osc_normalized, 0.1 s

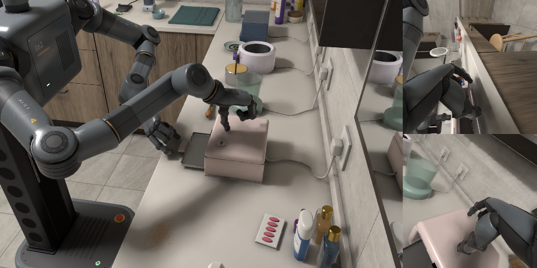R 680 -32 954, 21 10 -97, 87 43 23, 47, tips 17 3 124, 27 89 124, 6 44 75, -13 40 67. L 482 -52 867, 79 -1 -61, -7 99 -12, 40, tips 17 -8 123, 27 -85 125, 6 -44 74, -13 -41 66. Camera 733 -877 1524, -16 79 -59, 98 19 -1

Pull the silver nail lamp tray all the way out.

[0.000, 0.000, 0.000, 0.000, 0.000, 0.000, 0.00, 0.000, 0.000, 0.000, 0.000, 0.000, 0.000, 0.000, 0.000, 0.000, 0.000, 0.000, 0.000, 0.036, 0.000, -0.001, 0.000, 0.000, 0.000, 0.16, 0.000, 0.000, 0.000, 0.000, 0.000, 0.000, 0.000, 0.000, 0.000, 0.000, 0.000, 0.000]
